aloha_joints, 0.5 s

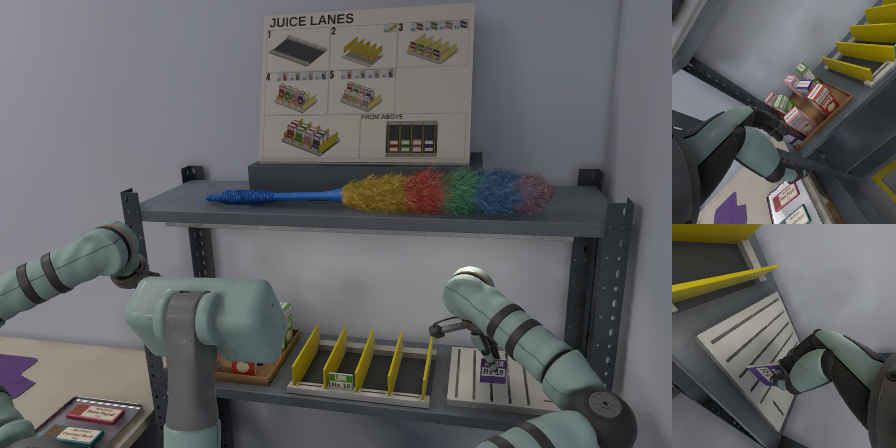R joints 80 90 -40 105 107 -114 70, 555 -416 72, -15 -33 -93, 99 -13 -11, 0, tips 11 30 104, 18 41 105, 4 45 105. L joints 121 85 -60 116 130 -109 89, 491 208 188, 0 0 -100, -99 13 0, 48, tips 12 -9 104, 17 -70 105, 4 -70 105. Torso joints 125. Base. Camera -410 -249 648, 95 12 -29, 12 -99 -4
[2.120, 1.491, -1.053, 2.026, 2.269, -1.904, 1.560, 0.59, 0.012, -0.009, 0.104, 0.017, -0.070, 0.105, 0.004, -0.070, 0.105, 1.401, 1.577, -0.706, 1.826, 1.865, -1.998, 1.215, 0.00, 0.011, 0.030, 0.104, 0.018, 0.041, 0.105, 0.004, 0.045, 0.105, 0.125, 0.000, 0.000, 0.000]

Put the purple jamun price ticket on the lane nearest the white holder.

[2.120, 1.491, -1.052, 2.026, 2.268, -1.903, 1.559, 0.59, 0.012, -0.009, 0.104, 0.017, -0.070, 0.105, 0.004, -0.070, 0.105, 1.689, 1.426, -0.918, 2.003, 2.173, -2.295, 1.720, 0.00, 0.014, 0.042, 0.100, 0.017, 0.038, 0.104, 0.004, 0.043, 0.104, 0.125, 0.000, 0.000, 0.000]
